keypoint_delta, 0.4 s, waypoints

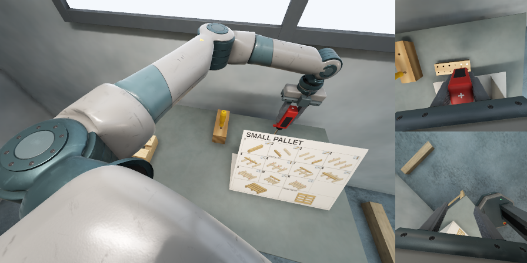R 648 387 -112, 0 100 0, -88 0 -48, 73. L 378 515 436, -1 100 0, 97 1 -22, 42. Base. Head 37 54. Camera 728, 0 81 59, 100 0 0

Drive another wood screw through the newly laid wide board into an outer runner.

R498500500503499500503500500 L501502501492499503511500500 B500500499
